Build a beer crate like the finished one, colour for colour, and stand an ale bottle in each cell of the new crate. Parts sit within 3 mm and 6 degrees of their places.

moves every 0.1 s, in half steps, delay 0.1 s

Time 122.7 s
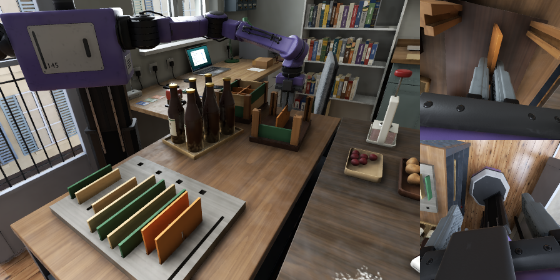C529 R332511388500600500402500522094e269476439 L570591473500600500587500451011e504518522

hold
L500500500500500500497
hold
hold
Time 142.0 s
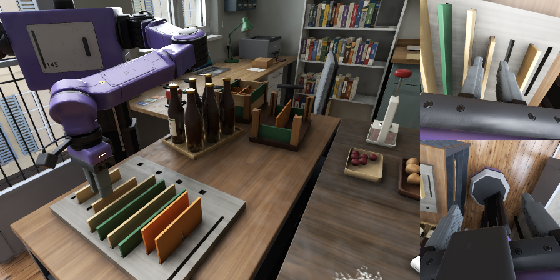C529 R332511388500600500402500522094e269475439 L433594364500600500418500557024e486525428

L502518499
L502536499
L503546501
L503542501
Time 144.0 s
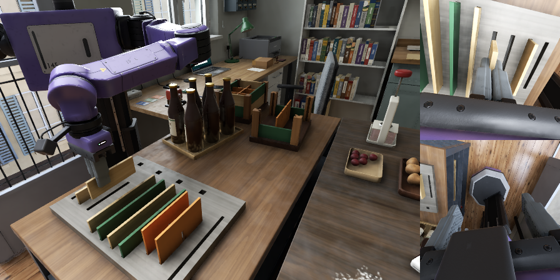C529 R332511388500600500402500522094e269476439 L435585365500600499417501556006e488521429

L602468560502462499500
L610486567502458499500
L612490566500456500500
L612490566503456501500e557500599
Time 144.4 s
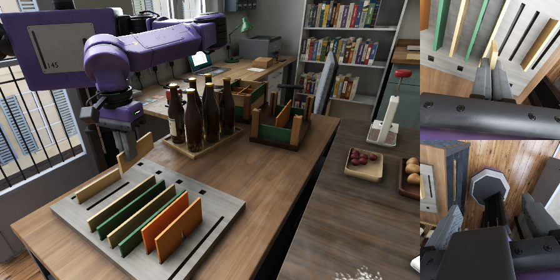C529 R332511388500600500402500522094e269476439 L452576375500600499407500536006e501516443

L610492567503458501500e548508599
L610492567502458499500
L612492566502456499500
L613492567502456499500
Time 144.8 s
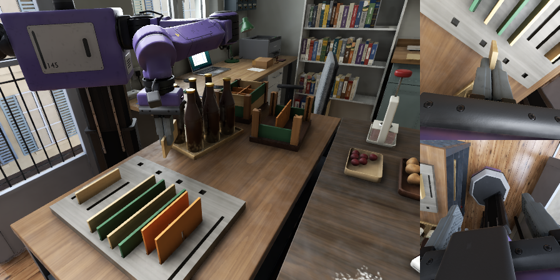C529 R332511388500600500402500522094e269476439 L473574387500600499400500509006e511516462

L613490567502456499500
L612492566502458499500
L610492567502458499500
L610492567502458499500
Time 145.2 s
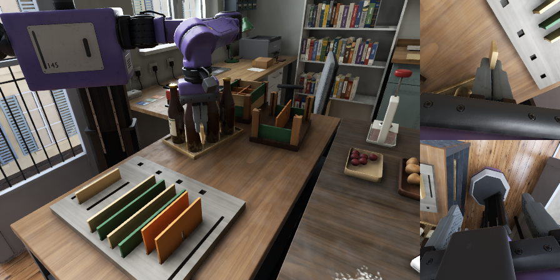C529 R332511388500600500402500522094e269476439 L493572399500600499402500481006e514517481

L612490566500456500500
L612490566500456500500
L612490566500458500500
L609490565502458499500
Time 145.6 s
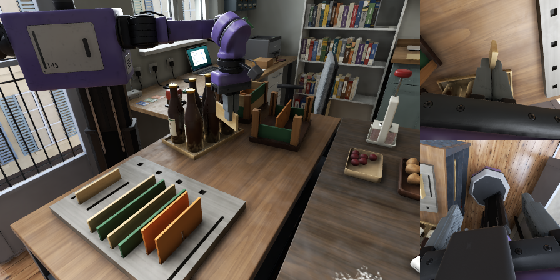C529 R332511388500600500402500522094e269476439 L514570411500600499411499455006e514519496

L609490565502458499500
L609490565502458499500
L609490565502458499500
L608492563500458500500e495498519
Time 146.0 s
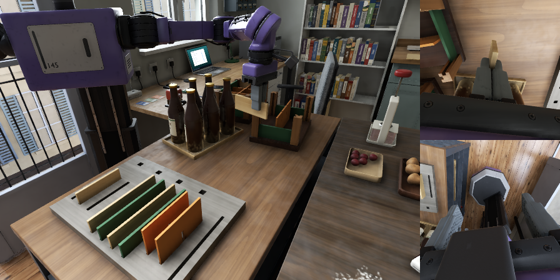C529 R332511388500600500402500522094e269476439 L535568424500600500426500432006e512521504

L604496561500460500500e497494511
L584506550502468499500
L558514535501478497500
L531518516501488497500
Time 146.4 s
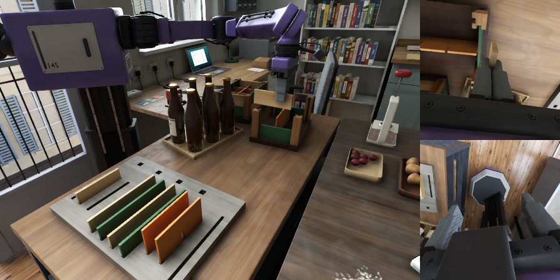C529 R332511388500600500402500522094e269476439 L554568435499600500446499416006e511521507

L513516506
L503510501
hold
hold
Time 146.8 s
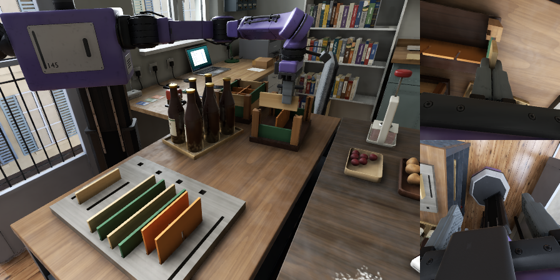C529 R332511388500600500402500522094e269476439 L558571437500600500451500413006e511521507

hold
L498506501
L496514500
L496518500
L497516499
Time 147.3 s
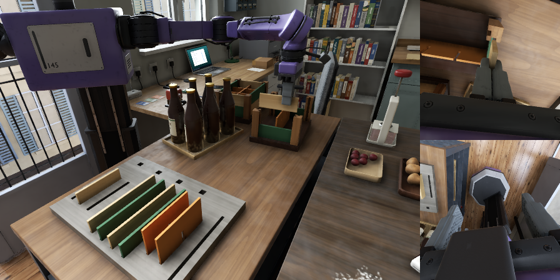C529 R332511388500600500402500522094e269476439 L558572437500600500451500413006e511521507

L500518500
L500522500
L500518500
hold
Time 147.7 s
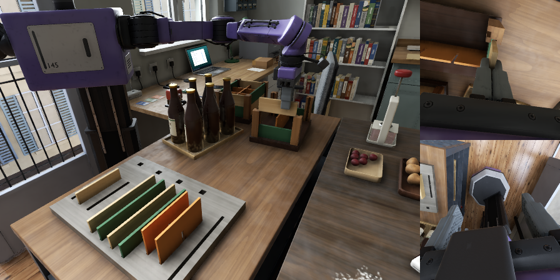C529 R332511388500600500402500522094e269476439 L558576437500600500451500413006e511521507

hold
hold
L500516500
L500534500
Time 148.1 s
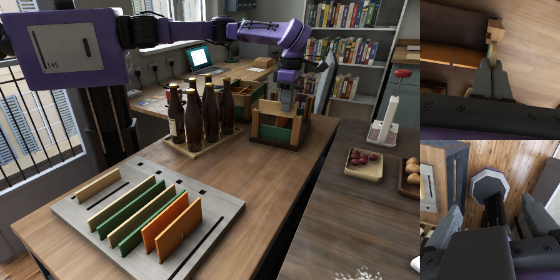C529 R332511388500600500402500522094e269476439 L558577437500600500451500413006e511521507

L500550500
L500552500
L500540500
L500524500500498500511
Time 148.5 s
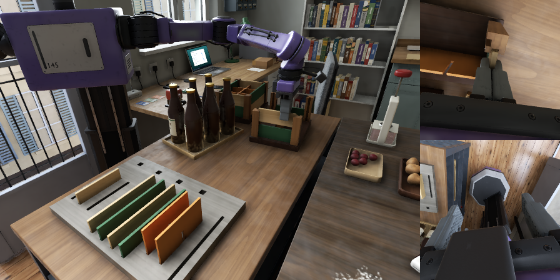C529 R332511388500600500402500522094e269476439 L558586437500600500451500413006e511522507

hold
L498502501
hold
hold
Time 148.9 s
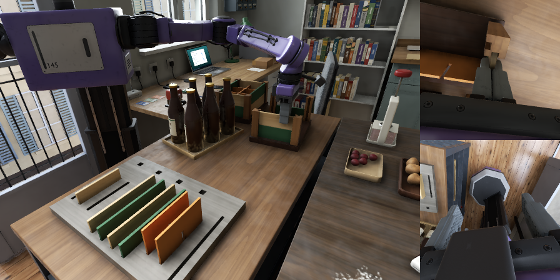C529 R332511388500600500402500522094e269476439 L558588437500600500451500413006e511522506

hold
hold
hold
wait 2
L500478500
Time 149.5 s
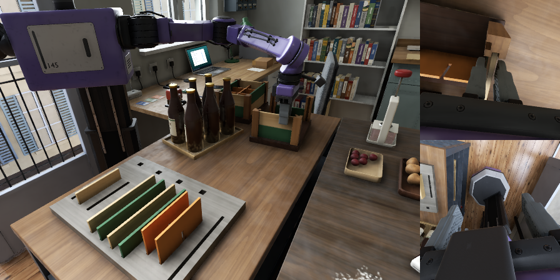C529 R332511388500600500402500522094e269476439 L557588437500600500451500413017e511522506

L500454500
L497420499500502500500
L491400496500504500500
L465402484500512500500
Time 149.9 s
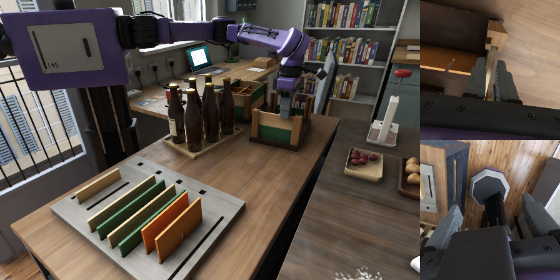C529 R332511388500600500402500522094e269476439 L558580437500600500451500413017e511522507

L436424471500522500507
L410464459502532499500
L394498452502536499500
L387520449501538502500
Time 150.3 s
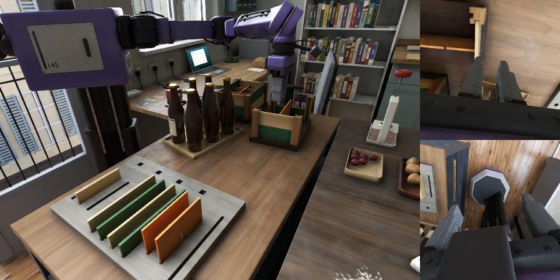C529 R332511388500600500402500522094e269476439 L548566433501600500441500419024e511521508

L386526450501540502500
L386526450501540502500
L386526450501540502500
L386526450499538503500
